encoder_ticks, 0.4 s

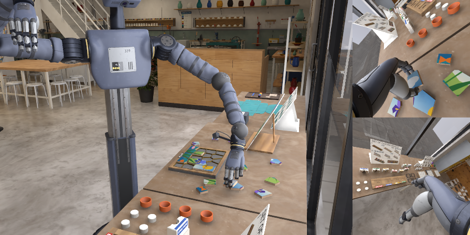R joints 109 69 -67 108 -94 98 -142, 479 -340 638, 0 0 -100, 100 0 0, 96, tips 15 -12 123, 21 106 124, 4 106 125, -13 107 122, -28 104 102. L joints 40 51 -71 63 106 -28 -55, 544 349 57, 0 1 -100, -76 65 0, 42, tips 15 -17 124, 24 -74 125, 6 -73 125, -10 -41 58, -22 -41 52. Torso joints 912. Camera 1532 -256 696, -90 33 -29, 35 94 -1
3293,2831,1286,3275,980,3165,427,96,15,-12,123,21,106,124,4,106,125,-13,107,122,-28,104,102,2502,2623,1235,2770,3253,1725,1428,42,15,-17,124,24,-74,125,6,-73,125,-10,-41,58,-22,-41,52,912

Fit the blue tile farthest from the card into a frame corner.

3294,2831,1286,3275,979,3166,427,96,15,-12,123,21,106,124,4,106,125,-13,107,122,-28,104,102,2425,2747,1298,2873,3391,1591,1129,27,16,-24,124,23,-70,124,6,-70,124,-10,-42,57,-21,-41,52,912
